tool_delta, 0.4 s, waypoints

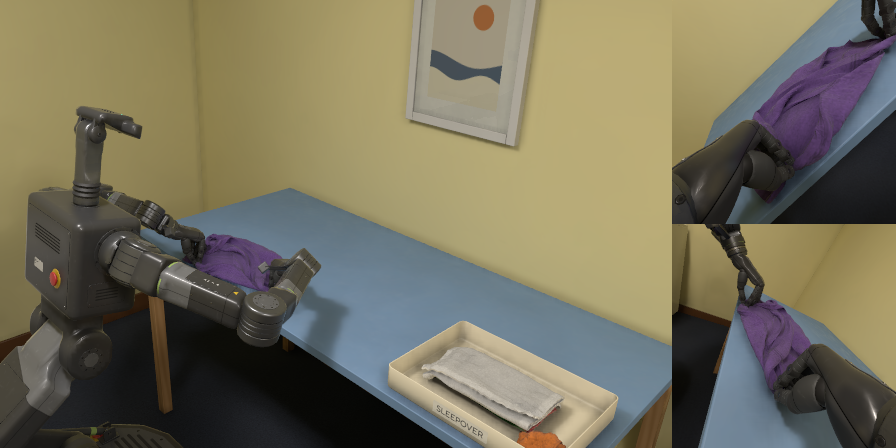R -151 918 1635, -24 94 24, -30 -31 90, 0, tips 14 39 125, 22 48 125, 2 48 126, -13 47 121, -28 49 109. L -409 923 1814, 13 99 8, -83 15 -54, 0, tips 15 -38 125, 22 -49 125, 5 -48 125, -12 -47 122, -28 -49 109. Base. Camera 1721, 1 40 92, 100 -3 0

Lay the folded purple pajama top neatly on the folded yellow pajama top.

R500500500t505534484i497482491m503490494r500501500l500501500 L499496486503500501500t504466484i497518491m500508495r500500500l500499500 B500500500
